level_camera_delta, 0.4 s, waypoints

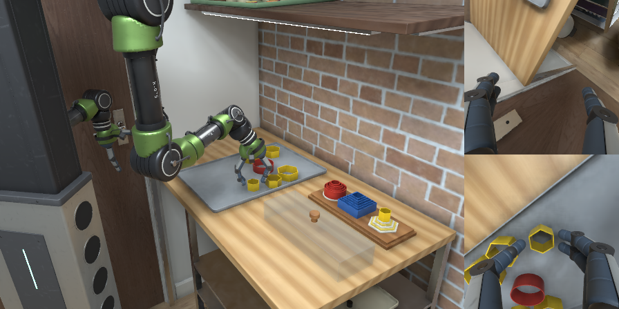R 44 640 1144, 0 100 -1, -100 0 -1, 51, tips 0 -34 145, 12 34 146, -12 34 147. L -417 582 1289, 38 80 46, -42 60 -68, 126, tips 0 75 145, 12 -74 147, -12 -74 147. Base. Camera 682, -2 43 90, 100 4 0

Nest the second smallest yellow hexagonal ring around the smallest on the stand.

R500507500500500500486t500508500i500492500m500492500 L500500500 B500500500
